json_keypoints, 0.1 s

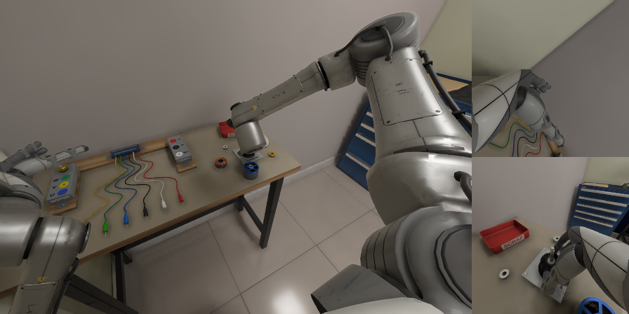R 637 -350 28, 49 12 -86, 24 -97 0, 24, tips 15 23 123, 17 79 123, 7 47 72, -11 44 64. L 616 171 238, 81 -58 -9, -57 -81 15, 104, tips 9 10 133, 25 -112 135, 7 -113 135, -11 -113 131. Base. Head -27 41. Camera 130 -39 509, 67 -34 -66, -45 -89 0
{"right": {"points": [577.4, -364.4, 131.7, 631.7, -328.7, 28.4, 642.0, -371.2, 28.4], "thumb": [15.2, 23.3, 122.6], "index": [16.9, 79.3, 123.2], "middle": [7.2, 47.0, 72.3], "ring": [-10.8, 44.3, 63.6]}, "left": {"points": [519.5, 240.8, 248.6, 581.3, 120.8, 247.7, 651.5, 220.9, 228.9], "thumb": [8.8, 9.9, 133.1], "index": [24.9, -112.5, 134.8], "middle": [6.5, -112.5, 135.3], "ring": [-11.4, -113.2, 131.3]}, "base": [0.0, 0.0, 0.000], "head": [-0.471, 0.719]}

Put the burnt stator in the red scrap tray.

{"right": {"points": [577.4, -363.6, 144.1, 633.5, -335.3, 40.8, 640.2, -362.9, 40.8], "thumb": [16.2, 43.2, 116.6], "index": [20.9, 56.3, 115.2], "middle": [7.2, 47.0, 69.3], "ring": [-10.8, 45.3, 60.6]}, "left": {"points": [519.7, 240.7, 248.3, 581.5, 120.7, 247.6, 651.7, 220.7, 228.8]}, "base": [-0.2, 0.0, 0.000]}
